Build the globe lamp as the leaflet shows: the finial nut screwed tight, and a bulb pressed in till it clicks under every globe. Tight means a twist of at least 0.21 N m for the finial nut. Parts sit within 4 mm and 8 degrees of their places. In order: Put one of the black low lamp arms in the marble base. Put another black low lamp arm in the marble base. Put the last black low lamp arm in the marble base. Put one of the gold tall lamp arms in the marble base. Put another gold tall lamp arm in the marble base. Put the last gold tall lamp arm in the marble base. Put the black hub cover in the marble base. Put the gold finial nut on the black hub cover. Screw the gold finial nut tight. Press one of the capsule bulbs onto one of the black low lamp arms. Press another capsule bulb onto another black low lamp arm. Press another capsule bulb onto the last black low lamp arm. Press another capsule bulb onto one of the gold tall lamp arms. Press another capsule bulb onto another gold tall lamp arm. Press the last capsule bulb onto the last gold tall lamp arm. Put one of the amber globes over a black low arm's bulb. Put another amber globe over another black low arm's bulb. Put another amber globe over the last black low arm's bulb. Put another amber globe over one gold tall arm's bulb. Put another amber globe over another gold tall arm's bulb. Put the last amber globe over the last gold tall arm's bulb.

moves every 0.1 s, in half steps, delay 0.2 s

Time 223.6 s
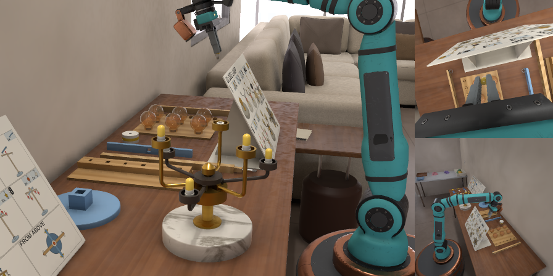C519 R509560647532595494479500402013

R501482363
R501486361500502500500
R501490361
R500494361
R500498363498502500500
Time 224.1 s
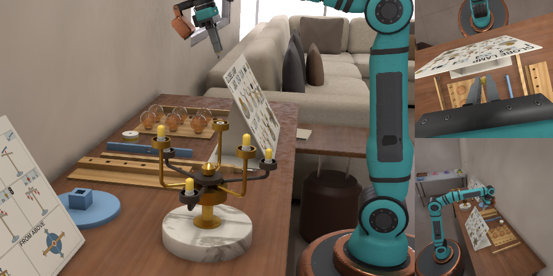C519 R509556618532595494479501402013

R500498363
R500498361
R501498360498502500500
R501498360
R500498363
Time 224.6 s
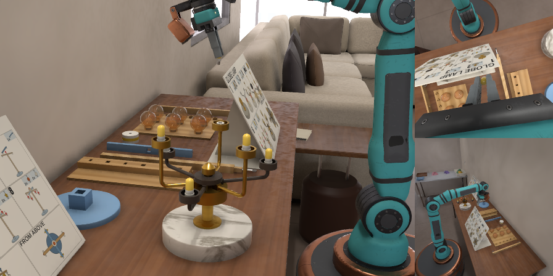C519 R508556589532595494478501402013

R499498363
R499500363
R501502360498502500500
R501504362
R501504362
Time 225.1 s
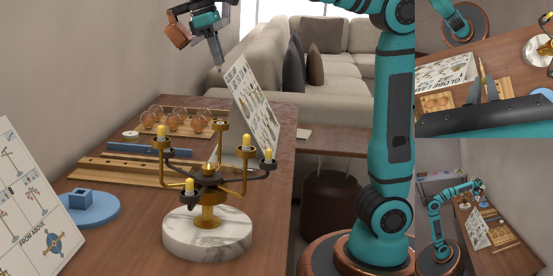C519 R508556559532595494478501403013

R501506362
R501508362
R501514362498502499500
R501518364
R499526367498502500500
